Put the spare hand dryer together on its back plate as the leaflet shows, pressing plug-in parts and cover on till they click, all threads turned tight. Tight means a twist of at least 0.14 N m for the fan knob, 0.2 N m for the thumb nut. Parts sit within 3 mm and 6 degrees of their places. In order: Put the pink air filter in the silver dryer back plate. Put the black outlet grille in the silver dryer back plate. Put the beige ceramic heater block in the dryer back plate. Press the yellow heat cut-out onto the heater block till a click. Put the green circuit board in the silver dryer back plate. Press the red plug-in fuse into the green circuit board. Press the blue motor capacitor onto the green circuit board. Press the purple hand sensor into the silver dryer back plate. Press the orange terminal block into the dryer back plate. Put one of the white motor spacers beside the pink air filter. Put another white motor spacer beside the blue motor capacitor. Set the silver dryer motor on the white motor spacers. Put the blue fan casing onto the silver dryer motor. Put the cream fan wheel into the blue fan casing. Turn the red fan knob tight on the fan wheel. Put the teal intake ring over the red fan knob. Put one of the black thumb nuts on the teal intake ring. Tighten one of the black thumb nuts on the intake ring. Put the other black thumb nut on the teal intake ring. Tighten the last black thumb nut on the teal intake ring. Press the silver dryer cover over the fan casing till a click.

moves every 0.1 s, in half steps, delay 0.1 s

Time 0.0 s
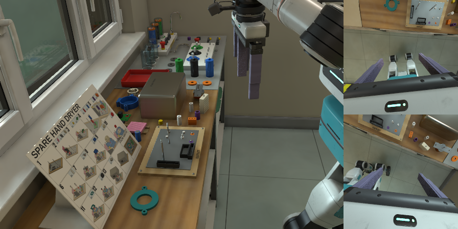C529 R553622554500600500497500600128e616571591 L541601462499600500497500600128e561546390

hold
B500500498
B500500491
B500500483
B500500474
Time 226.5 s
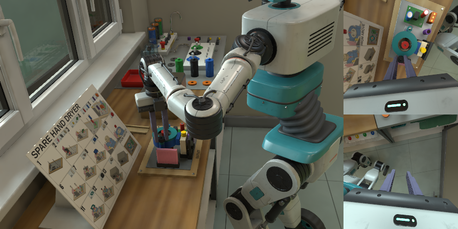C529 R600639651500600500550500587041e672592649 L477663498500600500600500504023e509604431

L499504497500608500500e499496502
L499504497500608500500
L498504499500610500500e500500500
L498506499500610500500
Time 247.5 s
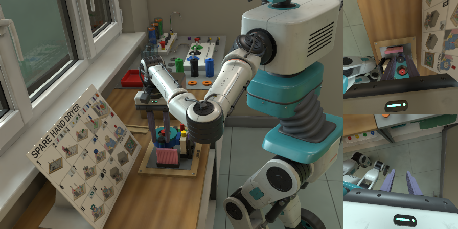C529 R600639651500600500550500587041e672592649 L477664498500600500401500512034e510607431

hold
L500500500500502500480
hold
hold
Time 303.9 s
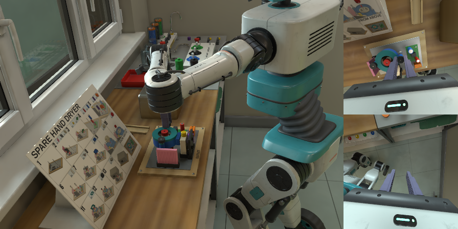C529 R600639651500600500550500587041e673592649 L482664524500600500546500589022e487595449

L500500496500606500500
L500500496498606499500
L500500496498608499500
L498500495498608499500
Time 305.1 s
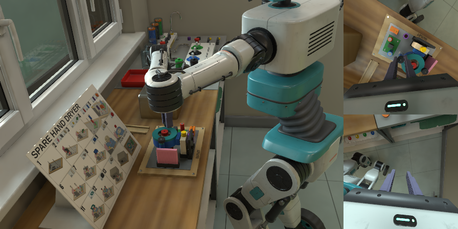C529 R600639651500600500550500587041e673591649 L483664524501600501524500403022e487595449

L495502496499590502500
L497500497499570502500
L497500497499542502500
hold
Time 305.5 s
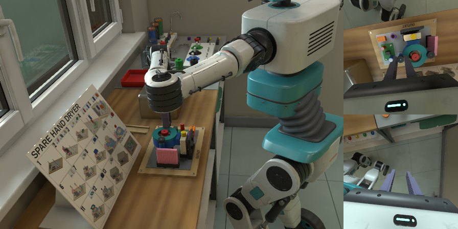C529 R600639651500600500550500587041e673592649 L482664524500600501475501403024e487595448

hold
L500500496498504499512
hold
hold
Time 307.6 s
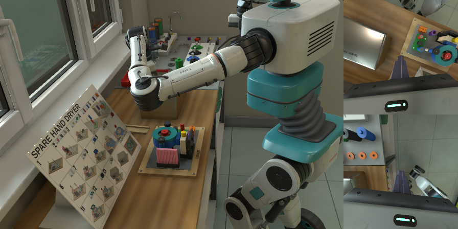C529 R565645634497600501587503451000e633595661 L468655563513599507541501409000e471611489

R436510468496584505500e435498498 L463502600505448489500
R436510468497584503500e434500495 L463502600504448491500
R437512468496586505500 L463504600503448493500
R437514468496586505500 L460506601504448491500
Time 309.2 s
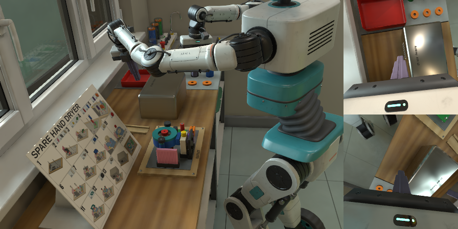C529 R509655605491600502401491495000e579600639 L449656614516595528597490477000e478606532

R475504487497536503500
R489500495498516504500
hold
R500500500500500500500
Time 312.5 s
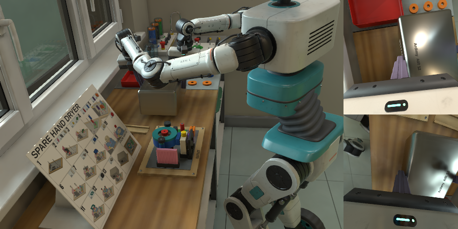C529 R500666603492600501402492520000e573604633 L454665612514595528597492478000e477614527

hold
hold
R495490507502496505500 L518494499500498496500
R501484513502492505500 L523488497500494496500
R512474523500484504500 L531480494500486496500
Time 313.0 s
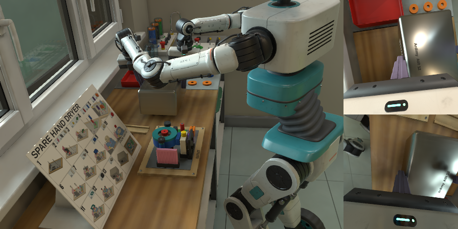C529 R500666604492600501402492518000e574604634 L455665612514595528598492480000e477615525

R521466531499476506500 L540472493500478496500
R529460539499468506500 L550466491500472496500e489504469
R532458542500464504500 L555462489500468496500
R532456542500464504500 L558458488501466494500
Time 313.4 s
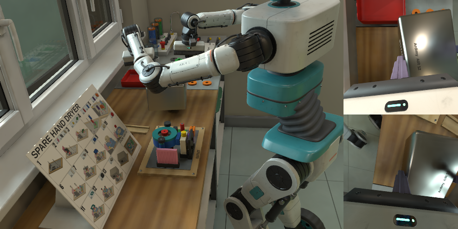C529 R507660611492600499400492498000e582601643 L461659610507595530600493500000e475616518

R531454540499464506500 L560458491501466494500
R529454539499462506500 L562460492502466496500
R529456539500462504500 L564460493502466496500
R525456537498462504500 L564458493502466495500
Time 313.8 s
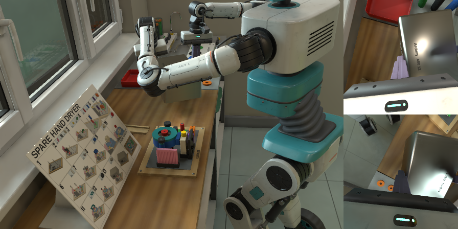C529 R516651620492600497405491471000e591598650 L472651607498595532596493527000e475616516

R523456536498462504500 L566458494502466495500
R522460534498462504500 L568460495502466496500e497480516
R521462533498462504500 L569464497502466496500e492460518
R521470531498462505500 L571470498502466496500e493454521
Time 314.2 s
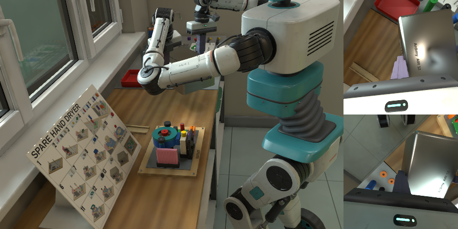C529 R522644629493600495417492445000e598594653 L484644604490595530585492552000e474612519

R519478530498462505500 L571478498503464497500e498456525
R518484528498462504500 L572484501503464497500e502456531
R517486525497462503500 L573488503503466497500e504450537
R516490524497462503500 L575490504503466497500e509448543
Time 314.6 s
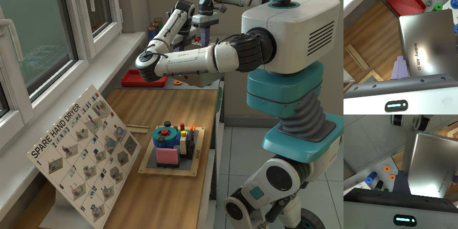C529 R528640637494600493435491424000e603593656 L498640603482595526567492574000e474602526

R515492522497462503500 L574492506503466497500e516446548
R514494519497462501500 L573492508503464497500e521444553
R514494517497462501500 L574494510505464498500e530442557
R512494516497462503500e515490506 L575494513505464498500e534444556
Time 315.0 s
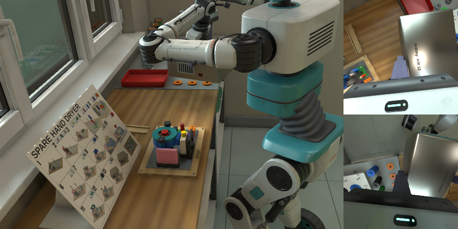C529 R532640644497600492458491410000e606593657 L512640602475595520544493590000e479590537

R514494513497462503500e517476505 L577494514505464498500e544440559
R513496510497462503500e514482504 L576494516505464498500e553434558
R511496509497462501500 L574494519505466498500e559436554
R513496506497462501500 L574492521504464500500e566448555
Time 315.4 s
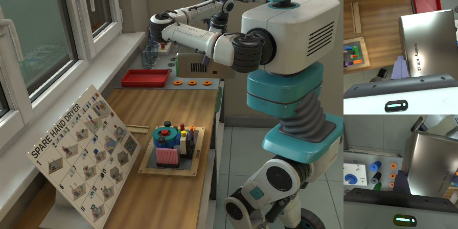C529 R535640649499600491484491402000e609590658 L528640603471595513518492598000e490577550

R515496505496462500500 L571494522504464500500e568468554
R514496502496464500500 L566494524506468501500e565474546
R510496498496470500500e506490501 L556494522506472501500e559470535
R507496494496478500500e506484501 L538494519506480501500e543476521
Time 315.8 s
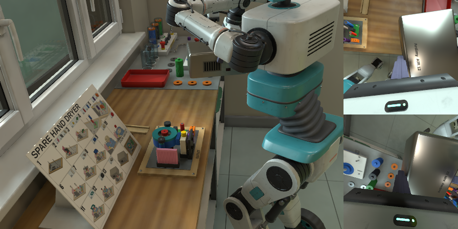C529 R538640652501600491508491401000e610590658 L541640606469595505495493600000e501572559

R505496493496486500500e506484501 L521494516506488501500
Re500492500 L508496512
hold
R502496490498498499500
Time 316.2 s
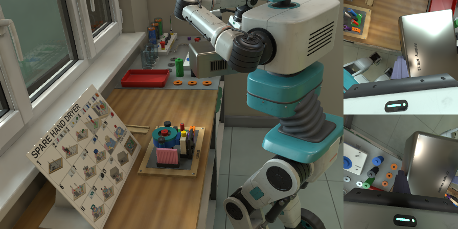C529 R539640652502600491518491402000e611587658 L547640607468595503484492598000e508569562

hold
hold
hold
B500500501
B500500503
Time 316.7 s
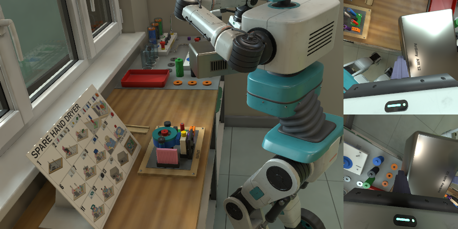C529 R539639652502600492518491402000e611587658 L547640607468595503485492598000e508569562

B500500506
B500500508
B500500509
B500500511
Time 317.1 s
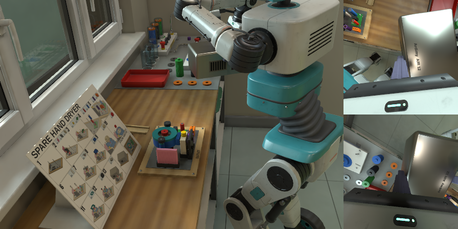C529 R537639651502600492520491402000e608587659 L546640606468595502483492598000e507569560

B500500513
B500500514
B500500515
B500500516
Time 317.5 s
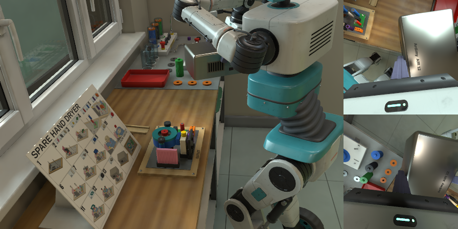C529 R532639649502600492524491403000e603587659 L543640604468595501479492597000e506569556

B500500516
B500500517
B500500517
B500500516
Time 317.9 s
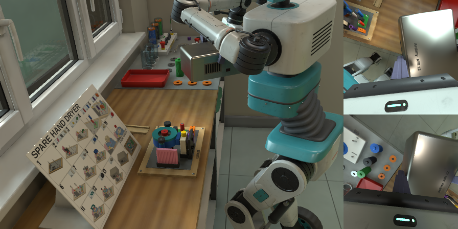C529 R526639645503600492529491405000e596587659 L539640601468595499474492596000e505569551

B500500515
B500500515
B500500514
B500500513
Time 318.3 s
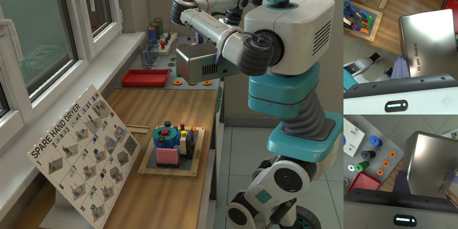C529 R521639642503600492534491406000e591587659 L536640598468595498469492595000e504569547

B500500511
B500500509
B500500507
B500500504
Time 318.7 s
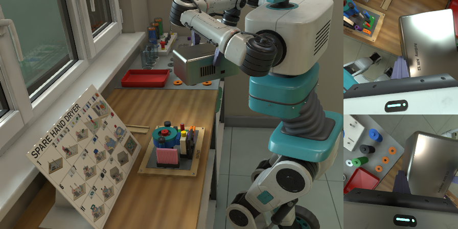C529 R517639639503600492537491407000e587587659 L534640596469595497466492594000e503569544

L496494509 B500500502
hold
B500500502
B500500504
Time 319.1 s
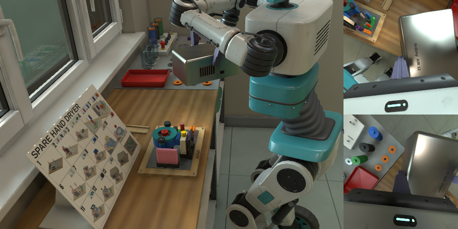C529 R516639638503600492537491408000e586587659 L534640596469595497465492594000e503569544

B500500507
B500500508
B500500510
B500500512
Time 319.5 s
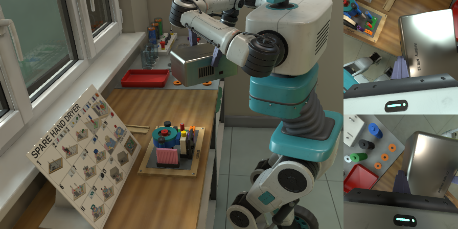C529 R514639636504600492540491409000e583587658 L532640594469595496463492593000e503569541

B500500514
B500500514
B500500515
B500500516
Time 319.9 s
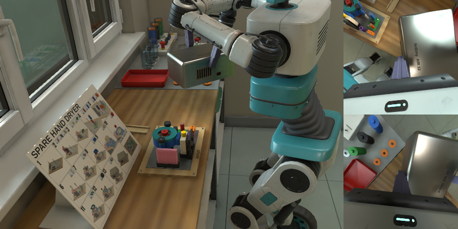C529 R509639633504600492544491410000e578587657 L529640592469595494459492591000e503569537

B500500517
B500500517
B500500517
B500500516
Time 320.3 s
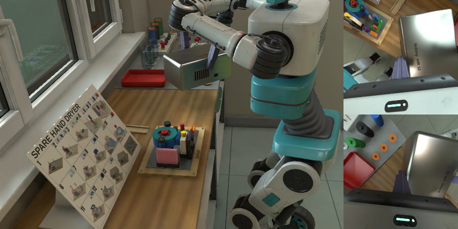C529 R504639628504600493548491413000e571587656 L526640588469595493454492589000e503569532

B500500516
B500500515
B500500513
B500500511
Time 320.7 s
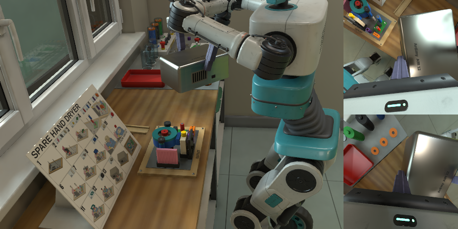C529 R500639623505600493552491415000e566587655 L524640585470595491450492586000e503569528

B500500510
B500500508
B500500506
B500500504
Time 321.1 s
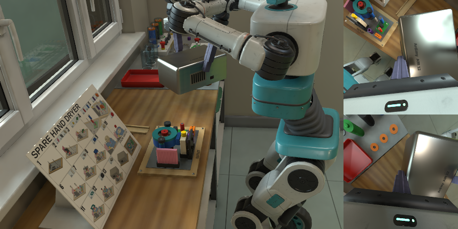C529 R498639621505600493554491416000e563587654 L523640583470595491448492585000e503569526

hold
B500500501
B500500503
B500500505
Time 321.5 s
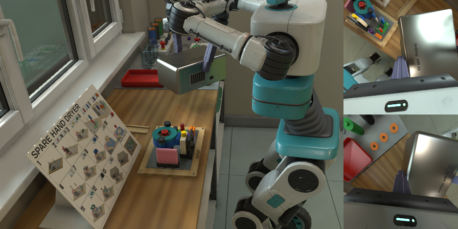C529 R497639620505600493555491417000e562587654 L522640582470595490448492585000e503569525

B500500507
B500500509
B500500511
B500500512
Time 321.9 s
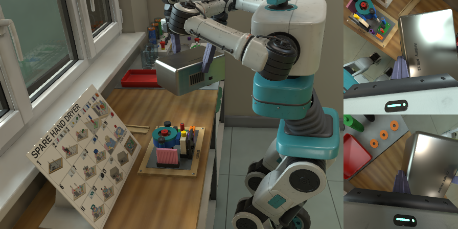C529 R495639618505600493557491418000e558587653 L521640580470595490445492583000e503569522

B500500514
B500500515
B500500516
B500500516
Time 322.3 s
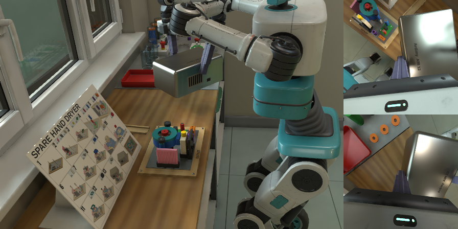C529 R491639613506600493561491421000e553587651 L519640577471595488442492581000e504569518

B500500517
B500500517
B500500517
B500500516
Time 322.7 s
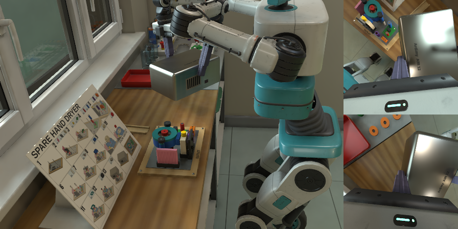C529 R487639608506600494564491424000e548587649 L517640573471595487438492578000e504569514

B500500515
B500500514
B500500513
B500500511
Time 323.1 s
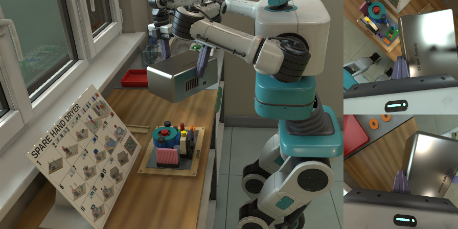C529 R484639602506600494568491427000e542587646 L515640569472595486434492575000e506569509

B500500509
B500500507
B500500506
hold
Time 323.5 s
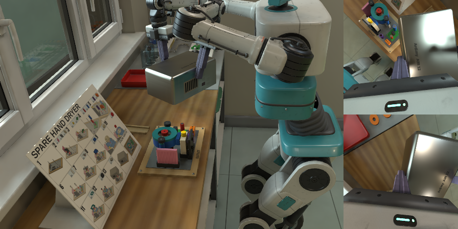C529 R482639599506600494570491429000e539587645 L514640567472595485432492573000e506569507

hold
B500500501
B500500504
B500500506
